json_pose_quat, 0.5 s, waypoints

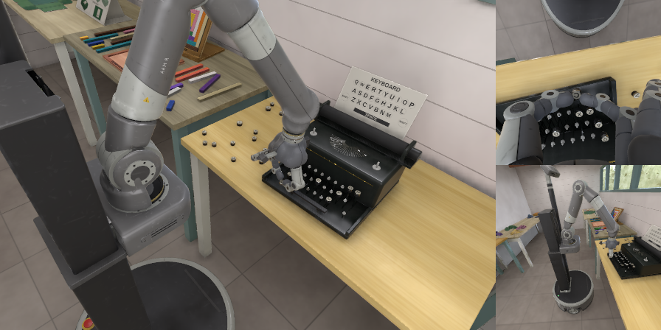R 449 -138 75, 0 5 -100, 21 98 5, 9, tips 0 -20 158, 30 120 161, 0 12 160, -30 115 164. Base. Camera -137 -575 784, 52 53 -67, 74 -67 5
{"arm": {"position": [0.449, -0.138, 0.075], "rotation": [0.000, -0.105, -0.994, -0.026], "gripper": 0.009, "thumb": [0.000, -0.020, 0.158], "index": [0.030, 0.120, 0.161], "middle": [0.000, 0.012, 0.160], "ring": [-0.030, 0.115, 0.164]}, "base": [0.000, 0.000, 0.000]}

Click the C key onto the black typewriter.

{"arm": {"position": [0.505, -0.167, 0.072], "rotation": [0.001, 0.032, -0.999, -0.029], "gripper": 0.006, "thumb": [0.000, -0.019, 0.158], "middle": [0.000, 0.011, 0.159], "ring": [-0.030, 0.115, 0.165]}}
